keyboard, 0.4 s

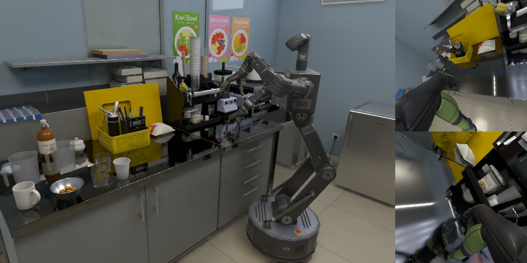R 297 694 2069, 1 99 12, -99 0 11, 60, tips 15 -5 125, 14 97 126, 6 44 69, -10 40 61, -21 39 55. L 206 317 1562, 0 100 0, 99 0 -17, 96, tips 15 12 123, 21 -106 124, 4 -106 125, -13 -107 122, -28 -104 102. Base. Camera 707, 1 33 94, 100 -2 0

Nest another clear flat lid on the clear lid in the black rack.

R> a4 r46 w2 x15 index 1 -1 0 middle 0 0 -2 ring 0 1 -1 little 0 1 -2
